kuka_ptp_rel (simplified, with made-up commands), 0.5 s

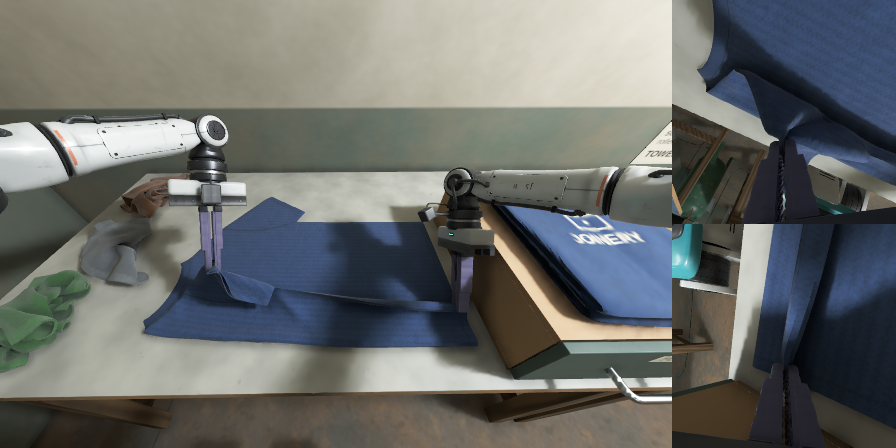R joints 95 35 -121 73 -55 99 -59, 386 -268 835, -64 0 -76, 76 1 -64, 4. L joints 100 30 -114 64 126 -111 66, 429 250 919, -62 0 -79, 44 -83 -34, 4. Torso joints 316. Base. Head 0 43. Camera 153 0 1290, 73 0 -68, 0 -100 0

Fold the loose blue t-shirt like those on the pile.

R: PTP_REL {A1 -0.05, A2 -0.03, A3 0.00, A4 -0.10, A5 0.00, A6 0.01, A7 -0.06}
R: GRIP(0.0)
L: PTP_REL {A1 7.28, A2 11.04, A3 0.13, A4 22.83, A5 2.18, A6 4.05, A7 11.14}
L: GRIP(0.6)
